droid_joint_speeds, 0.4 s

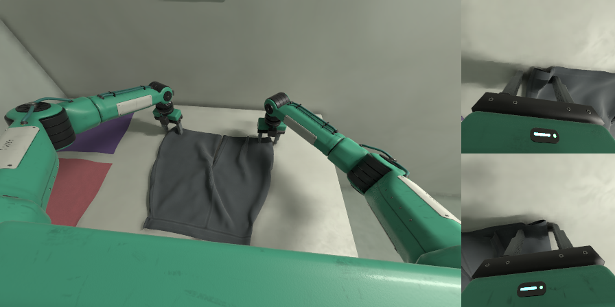R joints 56 16 -64 65 54 -88 39, 687 -105 815, 1 1 -100, 4 -100 -1, 61. L joints 72 37 -94 61 85 -70 15, 707 337 815, -1 -1 -100, -18 -98 1, 65. Torso joints 702. Base. Head 6 54. Camera 127 8 1482, 58 6 -82, 10 -100 0

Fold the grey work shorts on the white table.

[-0.01, 0.00, 0.00, -0.01, 0.00, 0.02, -0.01, 0.81, 0.00, -0.01, 0.01, -0.02, 0.01, 0.00, -0.01, 0.78, 0.000, 0.000, 0.000, 0.000, 0.00, 0.00]
